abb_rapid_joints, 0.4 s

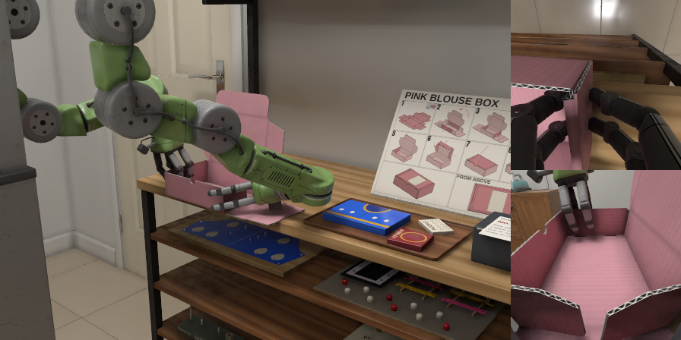R joints 18 3 57 4 112 -123 12, 491 -90 814, 0 97 -24, 100 0 0, 126, tips 18 -101 127, 18 106 125, -18 103 128, -18 -102 129. L joints -9 -37 77 63 42 -111 -45, 463 114 810, 18 -12 -98, 2 99 -12, 5, tips 18 -1 144, 18 -22 144, -18 -23 144, -18 -2 143. Torso joints 679. Base. Camera -516 -1045 1266, 72 64 -28, 66 -75 -1
T_ROB_R: MoveAbsJ [18.3,3.3,56.5,3.7,112.1,-123.4,12.4], vmax, fine, tool0;
T_ROB_R: g_MoveTo 126.1;
T_ROB_R: Set_thumb [18.3,-101.2,127.1];
T_ROB_R: Set_index [18.4,106.5,125.1];
T_ROB_R: Set_middle [-18.4,102.7,128.5];
T_ROB_R: Set_ring [-18.4,-101.6,129.1];
T_ROB_L: MoveAbsJ [-8.9,-36.7,76.6,62.8,41.5,-111.3,-44.7], vmax, fine, tool0;
T_ROB_L: g_MoveTo 4.7;
T_ROB_L: Set_thumb [18.2,-1.3,143.7];
T_ROB_L: Set_index [18.4,-22.0,143.9];
T_ROB_L: Set_middle [-18.4,-22.8,144.5];
T_ROB_L: Set_ring [-18.4,-2.1,143.2];
Set_torso [678.7];
Set_base [0.0,0.0,0.0];

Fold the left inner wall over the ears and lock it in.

T_ROB_R: MoveAbsJ [22.3,-1.4,66.9,6.6,100.8,-125.4,17.1], vmax, fine, tool0;
T_ROB_R: Set_thumb [18.3,-101.3,126.8];
T_ROB_R: Set_index [18.4,103.6,127.7];
T_ROB_R: Set_middle [-18.4,102.5,128.6];
T_ROB_R: Set_ring [-18.4,-103.0,127.6];
T_ROB_L: MoveAbsJ [-9.0,-36.6,76.4,62.7,41.3,-111.2,-44.7], vmax, fine, tool0;
T_ROB_L: g_MoveTo 0.6;
T_ROB_L: Set_thumb [18.2,-6.7,140.7];
T_ROB_L: Set_index [18.4,-12.0,140.6];
T_ROB_L: Set_middle [-18.4,-13.8,141.7];
T_ROB_L: Set_ring [-18.4,-11.1,138.2];
Set_base [0.0,0.1,0.0];
